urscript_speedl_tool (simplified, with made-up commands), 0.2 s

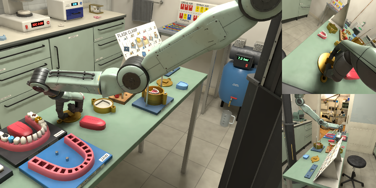R -272 634 930, -1 100 3, 59 -2 81, 7, tips 22 37 128, 24 75 130, 8 52 79, -14 49 71. Base. Camera 1489, 3 48 88, 100 -6 0

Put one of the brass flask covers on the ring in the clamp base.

speedl(in_tool([0.001, 0.000, -0.025, 0.00, 0.00, 0.00]), a=5)
rq_move(255)
set_thumb([0.000, 0.000, 0.000])
set_index([0.000, 0.000, 0.000])
set_middle([0.000, 0.002, -0.007])
set_ring([0.000, 0.004, -0.012])
set_base([0.000, 0.000, 0.00])
